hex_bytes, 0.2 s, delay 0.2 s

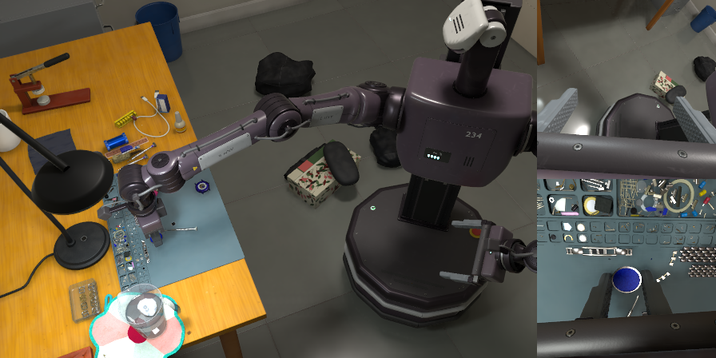R -342 1051 706, 0 100 0, -45 0 89, 33. L 364 1000 610, -61 61 50, 34 -37 86, 110. Camera 1065, -4 77 64, 100 5 0

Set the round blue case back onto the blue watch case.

7F97F17DF800800800B7D800800800800800800000
